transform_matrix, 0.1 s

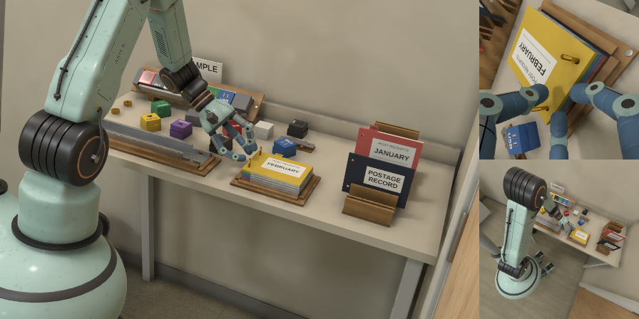R 428 -28 62, 28 -72 -63, -19 60 -77, 25, tips 0 -20 147, 18 10 147, -18 10 147. Base. Camera -449 -803 698, 64 59 -49, 70 -71 7
matrix: -0.941 -0.191 0.279 0.428 -0.336 0.603 -0.723 -0.028 -0.030 -0.774 -0.632 0.062; gripper: 0.025; thumb: 0.000 -0.020 0.147; index: 0.018 0.010 0.147; middle: -0.018 0.010 0.147
base: 0.000 0.000 0.000

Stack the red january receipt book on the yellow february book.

matrix: -0.949 -0.090 0.301 0.430 -0.290 0.617 -0.732 -0.029 -0.120 -0.782 -0.612 0.096; gripper: 0.014; thumb: 0.000 -0.014 0.145; index: 0.011 0.006 0.144; middle: -0.011 0.006 0.144
